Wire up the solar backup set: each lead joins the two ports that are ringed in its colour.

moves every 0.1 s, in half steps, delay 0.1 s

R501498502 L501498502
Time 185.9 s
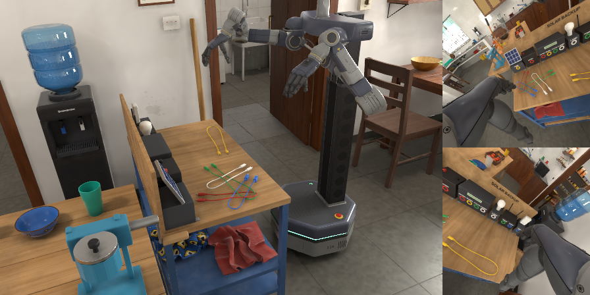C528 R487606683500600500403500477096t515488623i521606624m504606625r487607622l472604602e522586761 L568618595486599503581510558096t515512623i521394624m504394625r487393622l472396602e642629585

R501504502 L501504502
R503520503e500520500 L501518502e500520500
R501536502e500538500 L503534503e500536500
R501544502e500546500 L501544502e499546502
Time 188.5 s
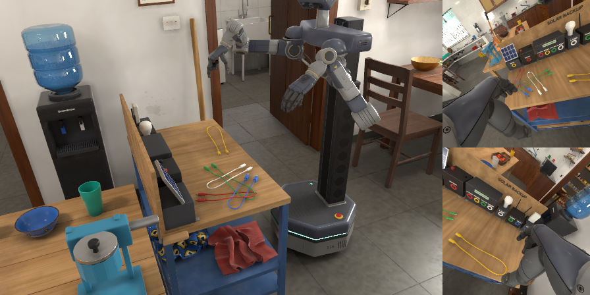C528 R488621684506599491404504472052t515500624i515592624m506544575r490540566l479539559e522604766 L563635597478597511577511562079t515501624i521407626m504405625r487405622l472404607e641649590

R508540523464480478500t500511485i501489488 L442568530534484529500t500485500i500508500m500505500r500507500l500507502e484608608
R508542523463480476500t501512488i501490493e527586546 L442568530534484529500t500496500i500503500m500504500r500503500e483602628
R508540523462480478500t502512494i501490498 L445564527532484529500t500497500m500505500r500503500l500503500e475590644
R507538522466482481500i500495500 L452558527528484526500t500498500i500502500m500501500e464572654
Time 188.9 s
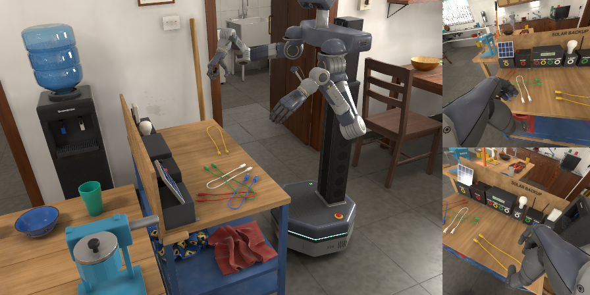C528 R490629687526591468411510456029t516516609i516575608m506544575r490540566l479539559e526623777 L550649604456585530567509574059t515488625i521416626m504412625r488414622l473413609e637672612

R506536518470484482500t500503500i500495500 L457552524524486521500t500502500i500499500m500502500e453550655
R506534516472484482500t500502500i500499500 L462544519522488520500e436530659
R507532514474484483500t499502499i501493497m500500498r500500498l500501499 L466540518520490518500i500499500e429510651
R507530512475486483500t500501500i500498500m500500499r500500499l500500501 L471536517517492515500e443494624
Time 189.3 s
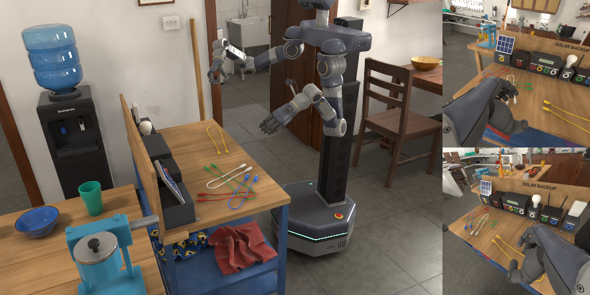C528 R492637691543576452419510443017t517524607i517568608m506544575r490540566l479539559e533639781 L539660609439569540558504581059t515489625i521416626m504415625r488415622l472413609e626684646

R508526510479488486500t500503500l500500501 L478530515513494512500e467488585
R506520508484492490500t501510497i501492497m500500499r500500499l500500499 L485522510510494509500e489490551
R503510503491496494500t501502500i500500501m500500501r500500501l501500500 L495512505
Rt501506498i501494498m500500499r500500499l500500499
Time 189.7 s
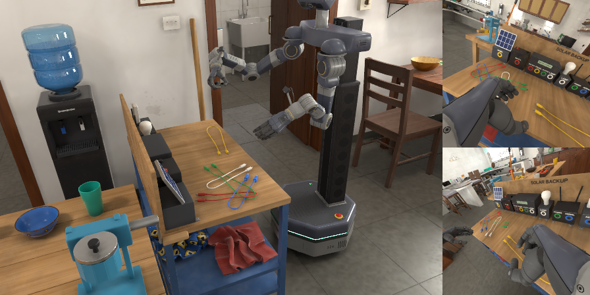C528 R493642693555562445425508434011t517528606i518564607m506544573r490540565l479539559e538648780 L533667613431558543553501585060t515490625i521416626m504415625r488415622l472413609e618682667

R502498499t500496502i499505502m500500501r500500501l500500501
Rm500500501
L502498501
hold
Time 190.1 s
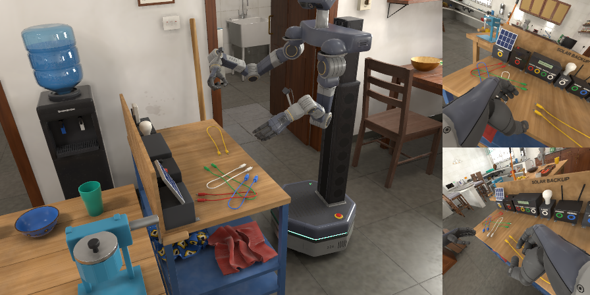C528 R493642693556561444426508434009t517529606i518565607m506544574r490540566l478539559e538648780 L532667613431558543553500585060t515490625i521416626m504415625r488415622l472413609e618682668

R504498499
hold
R504498501 L502500501502500501500
hold
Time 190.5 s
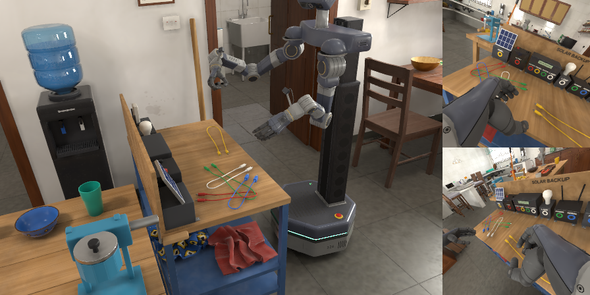C528 R493642693556561444426508434012t517528607i517566608m506544574r490540566l478539560e538648780 L532667613431558543553500585060t515490625i521416626m504415625r488415622l472413609e618682668

hold
hold
B502503504
B508510514
B515520527
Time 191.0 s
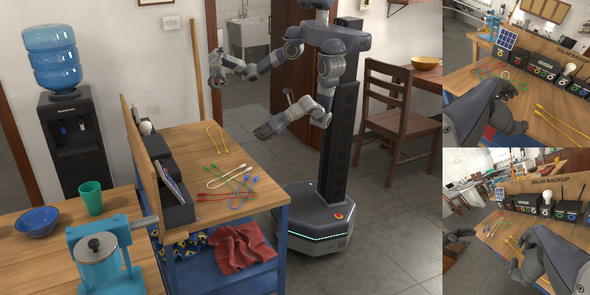C528 R493642693556561444426508433012t517528607i517566608m506544574r490540566l478539560e538648779 L533667612430557543553500585060t515490625i521416626m504415625r488415622l472413609e618682667

B522530540
B528538551
B533544560
B535548565
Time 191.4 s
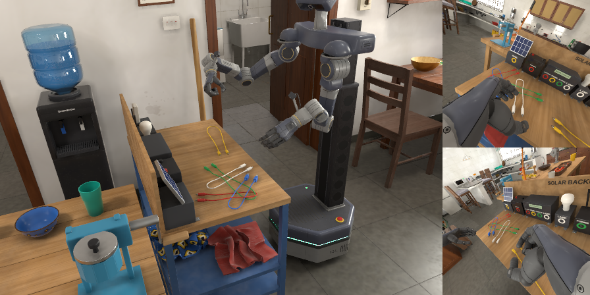C528 R490642663562561451434508425012t517528607i517566608m506544574r490540566l478539560e524648754 L538667588426557535542500591060t515491625i521416626m504415625r488415622l472413609e617682652

B536551568
B535551568
B534549565
B531544559
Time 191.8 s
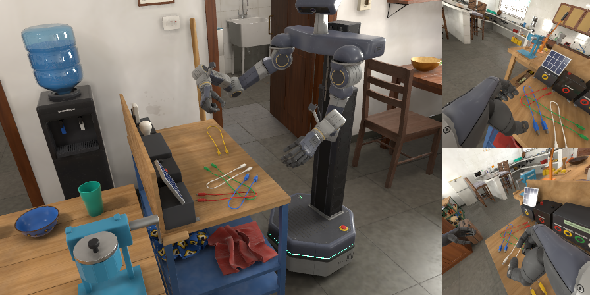C528 R492642610571561465451508413012t517528607i517566608m506544574r490540566l478539560e507648707 L554667546420557519523500597060t515491625i521416626m504415625r488415622l472413609e618682626

B527537551
B522529541
B516521529
B509511515
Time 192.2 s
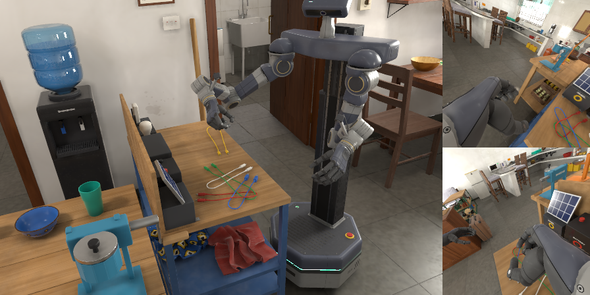C528 R502642569576561478466508406012t517528607i517566608m506544574r490540566l478539560e501648668 L574668516418557506507499600060t515491625i521416626m504415625r488415622l472413609e623682606

hold
hold
hold
hold
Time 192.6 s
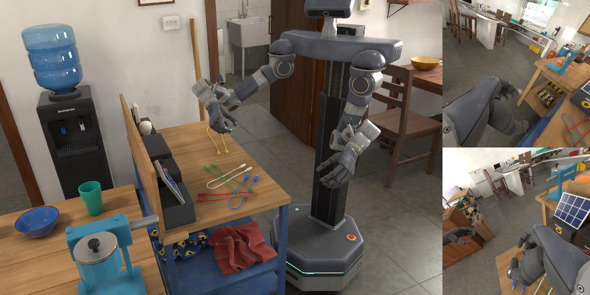C528 R504642564576561479468508406012t517528607i517566608m506544574r490540566l478539560e500648661 L577667513418557504504500600060t515491625i521416626m504415625r488415622l472413609e624681603

L503502495
hold
hold
hold
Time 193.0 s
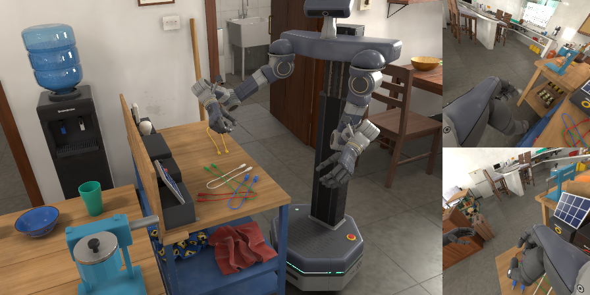C528 R504642563576561479468508406012t517528607i517566608m506544574r490540566l478539560e500648661 L577667512418557504504500600060t515491625i521416626m504415625r488415622l472413609e625682602

hold
hold
R502520509498488499500
R501542519498474501500
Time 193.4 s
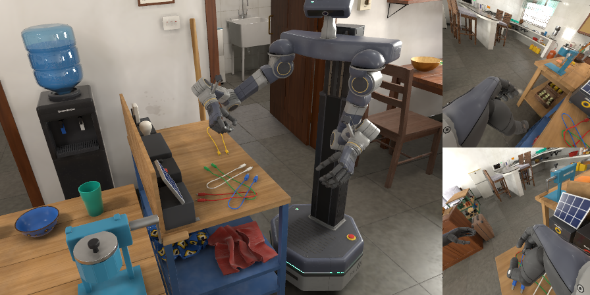C528 R504642563576561479468508406012t517528607i517566608m506544574r490540566l478539560e500648661 L577667513418557504504500600060t515491625i521416626m504415625r488415622l472413609e625682602

R502560525498462501500
R502572532497454503500
R503580536494450507500
R505580536493448511500
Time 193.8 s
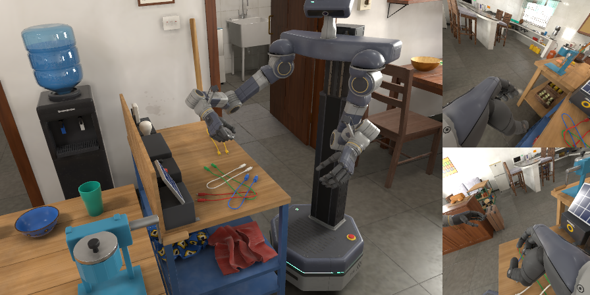C528 R504655569579562499494506400012t517528607i517566608m506544574r490540566l478539560e501650658 L577667513418557504504500600060t515491625i521416626m504415625r488415622l472413609e625682602

R505578536489448518500e497490479
R505572535488450524500e496490484
R506566533485454527500e500498492
R508562531484458531500e504504501
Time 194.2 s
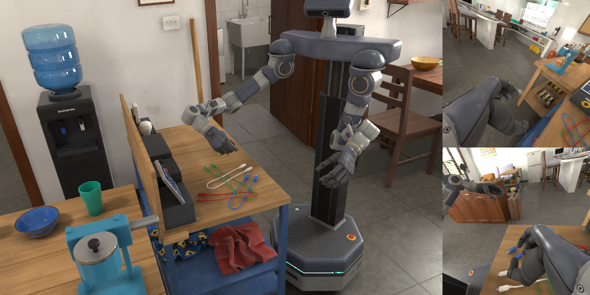C528 R504673578567571522532500405012t517528607i517566608m506544574r490540566l478539560e501649654 L577667513418557504504500600060t515491625i521416626m504415625r488415622l472413609e625682602

R509560529484464529500
R509558529485468525500
R510558525489474520500
R513556522492482514500
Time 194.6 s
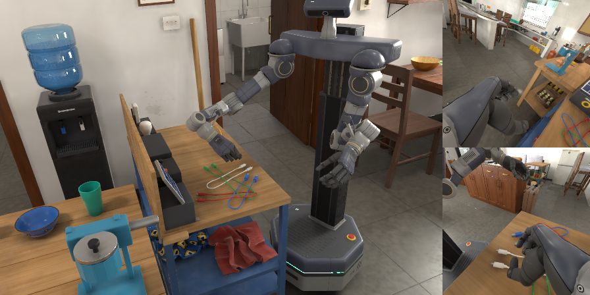C528 R504687585543586529558499418012t517528607i517566608m506544574r490540566l478539560e503652655 L577667513418557504504500600060t515491625i521416626m504415625r488415622l472413609e624681602

R512548516494490509500
R510536511497494503500
R507518506
hold
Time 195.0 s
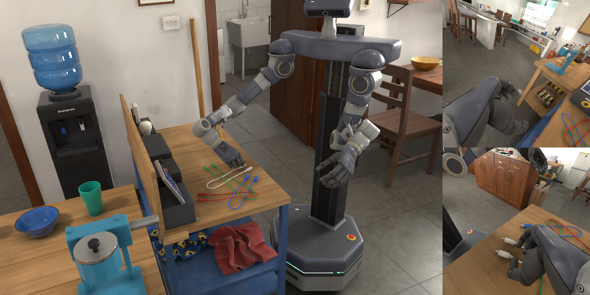C528 R506698588534590529566499424012t517528607i517566608m506544574r490540566l478539560e506656658 L577667513418557504504500600060t515491625i521416626m504415625r488415622l472413609e625681602

hold
hold
R510506511
R517516521
R519518524500498500500e508512523
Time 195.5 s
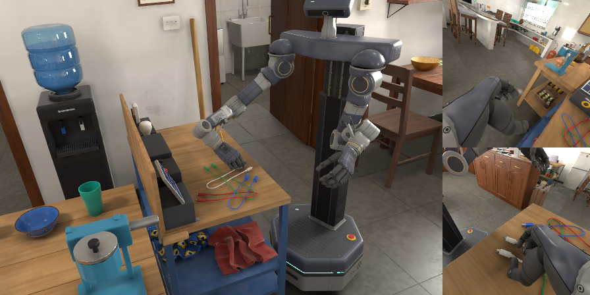C528 R507700589533590529566500425012t517528607i517566608m506544574r490540566l478539560e507657659 L577667513418557504504500600060t515491625i521416626m504415625r488415622l472413609e625681602

R515514521
R510514511
R506514502
R505510495
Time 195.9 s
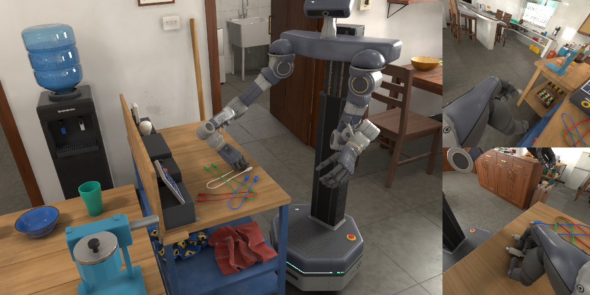C528 R510704593533590529566500425012t517528607i517566608m506544574r490540566l478539560e509660663 L577667513418557504504500600060t515491625i521416626m504415625r488415622l472413609e625682602

R508508494
R508506494
hold
hold
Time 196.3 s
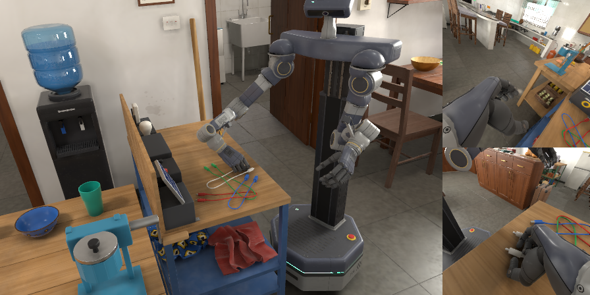C528 R511705592533590529566500425012t518528606i517566608m506544574r490540566l478539560e509660662 L577667513418557504504500600060t515491625i521416626m504415625r488415622l472413609e625682602

R501504502
R501506502
R501508502t499500500
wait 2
R501504502t499505501i500496501
R501502502
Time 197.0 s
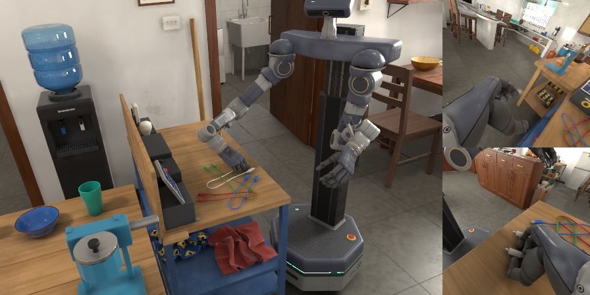C528 R511706592533590529566499425012t518528606i517566607m506544574r490540566l478539560e509660662 L577667513418557504504500600060t515491625i521416626m504415625r488415622l472413609e625682602

Ri500495500
Ri501495500
Ri501495500
Rt499501500i500495500
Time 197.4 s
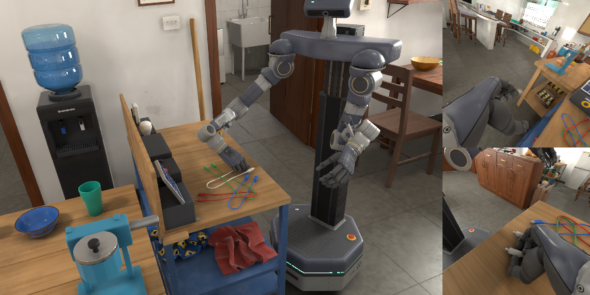C528 R511706592533590529566500425005t518532606i518561608m506544574r490540566l478539560e509660662 L577667513418557504504500600060t515491625i521416626m504415625r488415622l472413609e625682602

Rt499502500i500495500
R502500501t500501500i500499500
R499486502499502502500t500507496i501494496m500500499r500500499l501500499
R497470503499506502500t501515492i503487491m500500497r500500497l501500497
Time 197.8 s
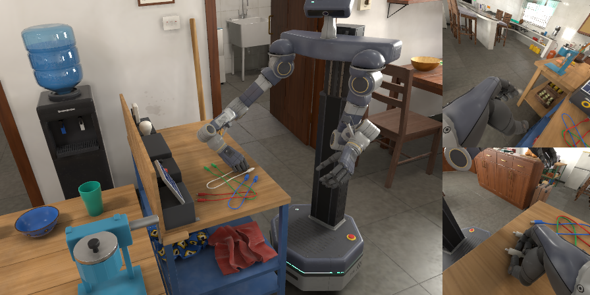C528 R511705592533590529566500425003t518533607i518557608m506544574r490540566l478539560e509660662 L577667513418557504504500600060t515491625i521416626m504415625r488415622l472413609e625682602

R488456507500520500500t502515492i503486491
R478452513500532500500t501510495i502489495m500500497r500500497
R468462519500544500500t501508496i502491496m500500497r500500497l501500497
R464472519500552500500m500500497e518512550
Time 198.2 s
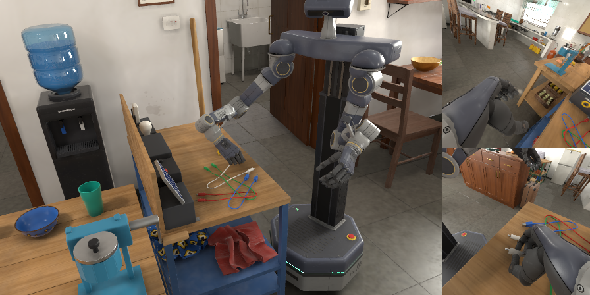C528 R507696594537590522551500414000t518535606i519556607m506544571r490540563l479539557e510661667 L577667513418557504504500600060t515491625i521416626m504415625r488415622l472413609e625682602

R461476521500556500500m500500497r500500497
R461478521500556500500m500500497r500501497l500500498
R461480521500556500500
R461482521502558501500m500500497r500501497l500501498
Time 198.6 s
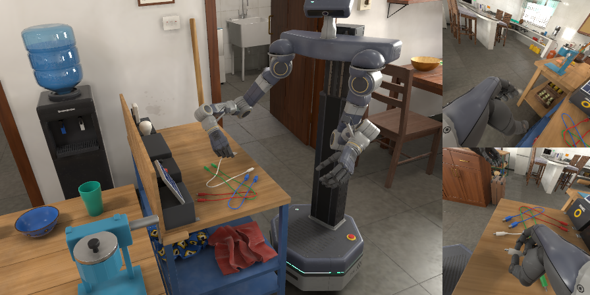C528 R498691597543590505511500401001t518534606i520556607m506544567r490540559l479539554e516665678 L577667513418557504504500600060t515491625i521416626m504415625r488415622l472413609e625682602

R462480519502558501500
R462480519499556502500t501510495m500500497r500501498
R463480521499556502500t501509495m500501498l500501499e536518520
R463480521500558500500t502510495r499501499e535516517
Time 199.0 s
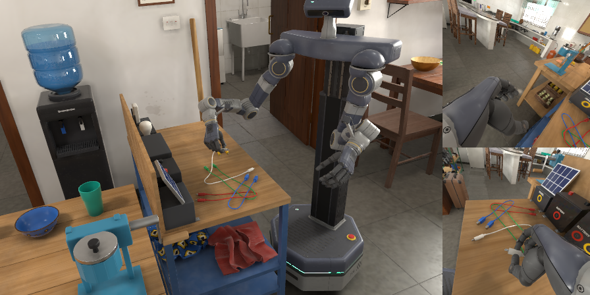C528 R489687601541590486467500406001t518534606i520556607m506544564r490541557l479540552e524670683 L577667513418557504504500600060t515491625i521416626m504415625r488415622l472413609e625682602

R466480520500556500500t501509496r499501499
R466482518501556502500t502510495l500501499
R464482518501558502500t501509495r500501499
R464484519500558500500t502510495
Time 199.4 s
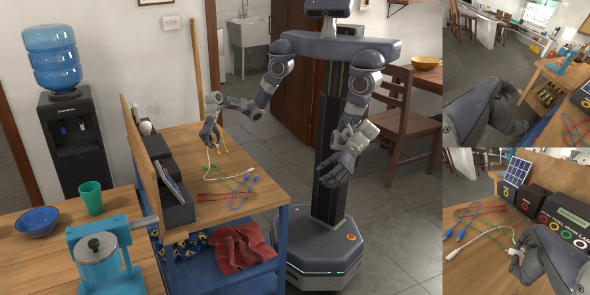C528 R481683605530591470430500429001t518534606i520556607m506545563r490542556l478542551e532673686 L577667513418557504504500600060t515491625i521416626m504415625r488415622l472413609e625682602

R466490520500556500500t502509495
R466496518502556501500
R467500516502558501500
R466504518500558500500t501510495e512508487
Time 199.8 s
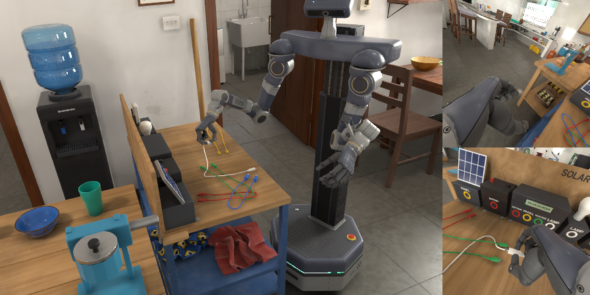C528 R473682608517591461408500460001t518534606i520556607m506545563r490543555l478542551e538677683 L577667513418557504504500600060t515491625i521416626m504415625r488415622l472413609e625682602

R464508518500558500500
R464508518502558501500t501509496
R467510516502556501500t502510495
R465508516502558501500
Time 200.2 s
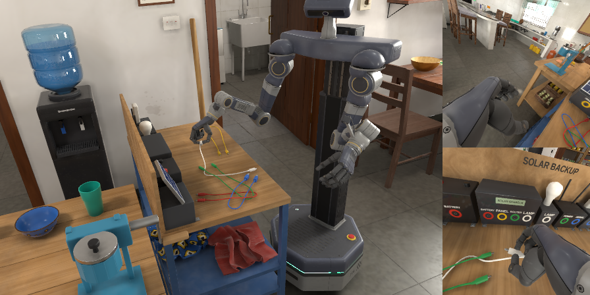C528 R463683612497591458400501509001t518534606i520556607m506545563r490543555l478542551e539678679 L577667513418557504504500600060t515491625i521416626m504415625r488415622l472413609e625682602

R465508516502558501500t501509495
R465508516500558500500e461486482
R465508516500558500500e456482480
R465508516502558501500t501510495e453480473
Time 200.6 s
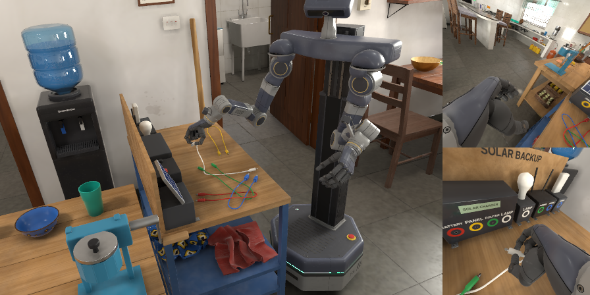C528 R454686616480591464414501551001t519534606i520556607m506545563r490543555l478542551e533677675 L577667513418557504504500600060t515491625i521416626m504415625r488415622l472413609e625682602

R465508514502558501500t501509496e451476466
R466508512500556500500t502510495
R466508512500550500500t501509496
R464510509500546500500
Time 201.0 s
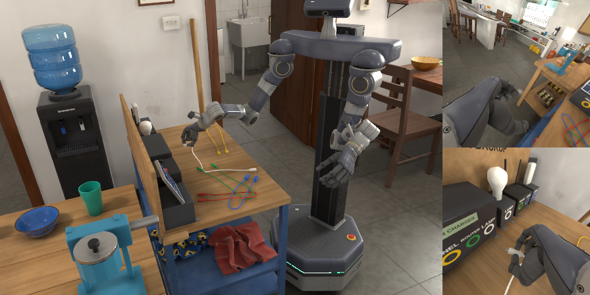C528 R445688619467591476443500582001t519534606i520556607m506545563r490543555l478542551e523672668 L577667513418557504504500600060t515491625i521416626m504415625r488415622l472413609e625682602

R464516505500538500500
R463522499500530500500
R466524495500520500500
R472520495500510500500t502510495
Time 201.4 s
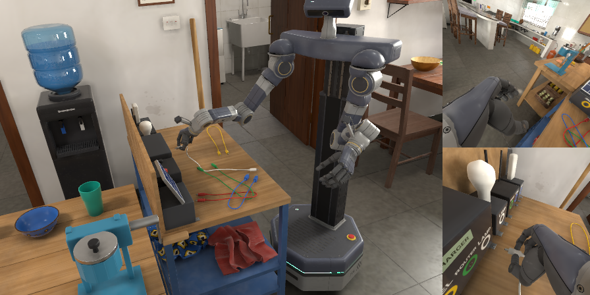C528 R437692620462591486467500594001t518534606i520556607m506545563r490543555l478542551e516666659 L577667513418557504504500600060t515491625i521416626m504415625r488415622l472413609e625682602

R486510498t502509495
hold
R502498501i500492496
hold
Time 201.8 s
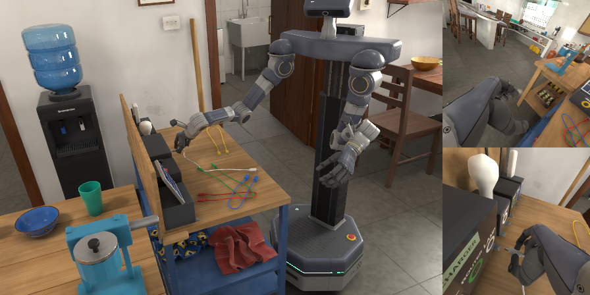C528 R434695619462592487469500595001t519534606i520556607m506545563r490543555l478542551e513664656 L577667513418557504504500600060t515491625i521416626m504415625r488415622l472413609e625681602

hold
R483498493499498502500
R464498488499494502500t501510495i502490495
R468498489t501511495
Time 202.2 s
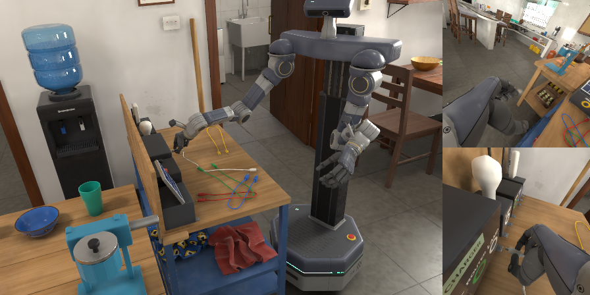C528 R431695618461591487468500595001t519535606i519557608m506545563r490543555l478542551e513663656 L577667513418557504504500600060t515491625i521416626m504415625r488415622l472413609e625682602

R481498493t501513493i502488493
R490498497t501512494i502489494
R494498498i501488493
R496498499
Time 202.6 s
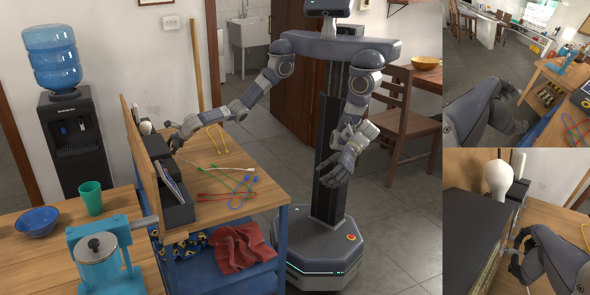C528 R426695617462591486467500594001t519535606i521556608m506545563r490543555l478542551e510660653 L577667513418557504504500600060t515491625i521416626m504415625r488415622l472413609e625682602

R497498497
R495498497
R493496496
R491494496t502515492i503487492
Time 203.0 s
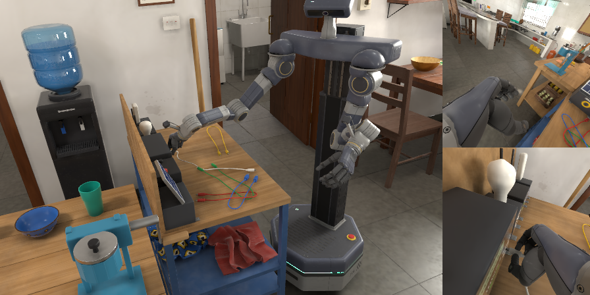C528 R425695616462591486467500594001t518535606i519556608m506545563r490543555l478542551e509659652 L577667513418557504504500600060t515491625i521416626m504415625r488415622l472413609e625681602

R491494496t503517491i504484491
R489494493t503519489i504482489
R487494493t504521487i505480486
R487494493t505523485i506478484
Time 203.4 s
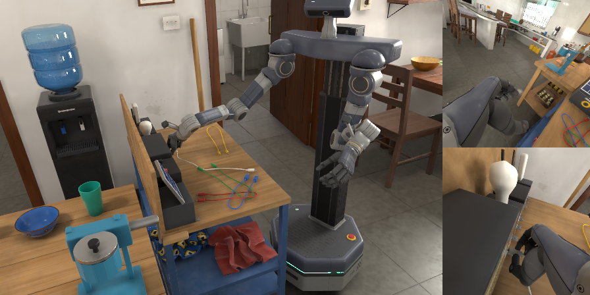C528 R424694615462592487467500595000t517535606i518556608m506545563r490543555l478542551e508657651 L577667513418557504504500600060t515491625i521416626m504415625r488415622l472413609e625682602

R486494490t505524484i505477483
R486494490i506477483
R488492491
R486492490
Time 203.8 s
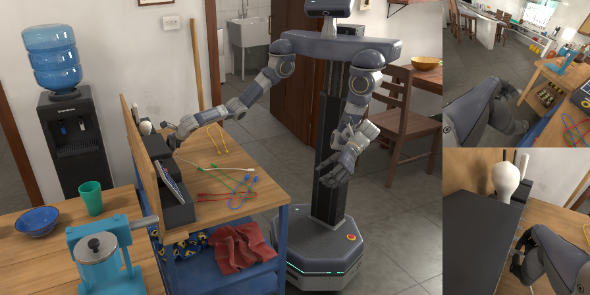C528 R423695615462592487468500595000t517536606i518557608m506545563r490543555l478542551e508656650 L577667513418557504504500600060t515491625i521416626m504415625r488415622l472413609e625682602

hold
R489492493
R495492497
R498496499498498506500
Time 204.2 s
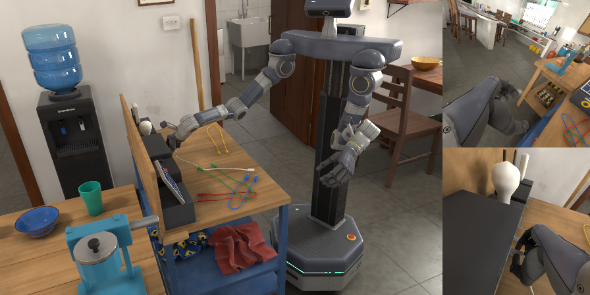C528 R423694615462591487468500595000t516536606i518557608m506545563r490543555l478542551e507656649 L577667513418557504504500600060t515491625i521416626m504415625r488415622l472413609e625682602

R502498501497498510500e504510516
R504498501496500515500
R504498501495500517500
R502498501497500512500
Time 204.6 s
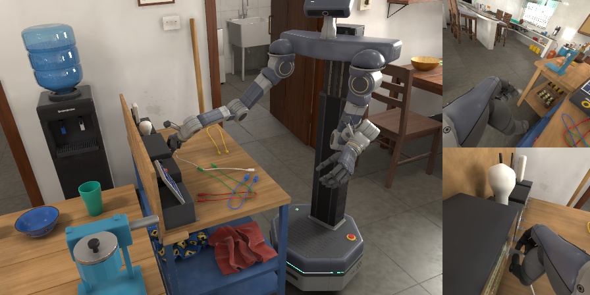C528 R423695615454588484467500594000t518536606i518557608m506545563r490543555l478542551e509659653 L577667513418557504504500600060t515491625i521416626m504415625r488415622l472413609e625682602

R502496501498500506500
Rt503522486i505479484
Rt503524483i506477481
Rt502519488i504481487
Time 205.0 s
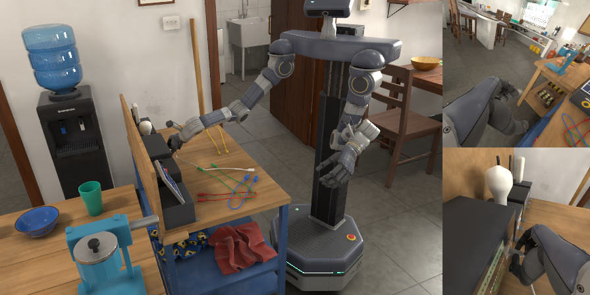C528 R423695615451586483467500594000t518536606i518557608m506545563r490543555l478542551e511661654 L577667513418557504504500600060t515491625i521416626m504415625r488415622l472413609e625682602

Rt501507496i502493496
R503496503t500499500i500501500
Rt500498500i499502500
Rt500496501i499503500
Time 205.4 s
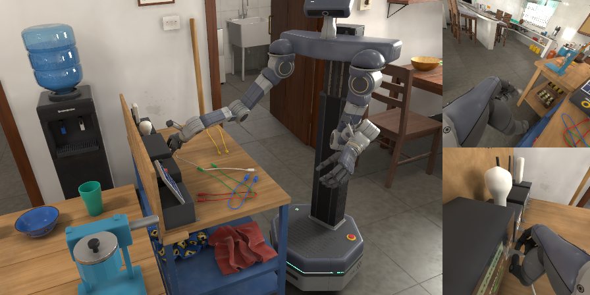C528 R423694615451585483467500594002t517534606i519558609m506545563r490543555l478542551e511661654 L577667513418557504504500600060t515491625i521416626m504415625r488415622l472413609e625682602

R505500503t500496500i499503500
R507496504t500492501i499509499m500499505r500499504l500498504
R508482502t500496500i499507499m500498507l500499503
R512466503i500504499m500499509r500498507l501498506
